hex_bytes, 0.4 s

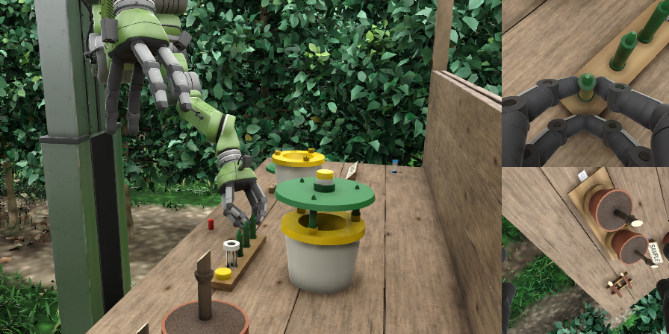R -150 100 693, 13 93 -35, 65 -34 -68, 126, tips 18 -74 147, 18 74 147, -18 74 147, -18 -74 147. L -2 406 1064, 29 78 -55, -89 0 -46, 8, tips 18 13 146, 18 -11 146, -18 -5 145, -18 5 145. Base. Camera 453, 0 25 97, 100 0 0

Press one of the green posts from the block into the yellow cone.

8008008008008008000008008008008008008008008008008008008008BA7D96ED800800800FFF800800800800800800800800800800800800800800800
